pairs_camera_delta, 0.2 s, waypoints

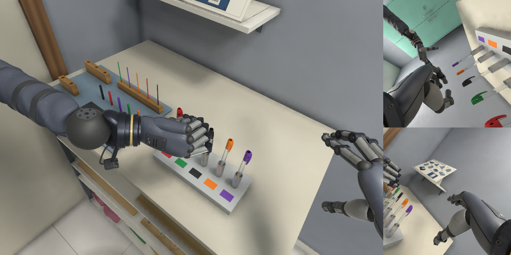R 232 76 384, -11 -7 99, 0 -100 -7, 96, tips 15 -12 123, 21 106 124, 4 106 125, -13 107 122, -28 104 102. L 25 -3 486, 69 -39 61, -70 -57 43, 7, tips 17 -31 107, 18 -63 108, 6 -43 74, -9 -40 66, -22 -39 59. Base. Camera 553, 8 -68 -72

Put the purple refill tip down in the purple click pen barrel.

R: position x=+1 y=+0 z=+0 rotation rx=-0.1 ry=+0.0 rz=+0.0 thumb thumb_x=+0 thumb_y=+0 thumb_z=+0 index index_x=+0 index_y=+0 index_z=+0 ring ring_x=+0 ring_y=+0 ring_z=+0 | L: position x=+0 y=+0 z=+0 grip=-1 thumb thumb_x=+0 thumb_y=+0 thumb_z=+0 index index_x=+0 index_y=+0 index_z=+0 middle middle_x=+0 middle_y=-1 middle_z=+0 ring ring_x=+0 ring_y=+0 ring_z=+0 little little_x=+0 little_y=+0 little_z=-1 | base forward=+0 left=+0 turn_left=+0.0
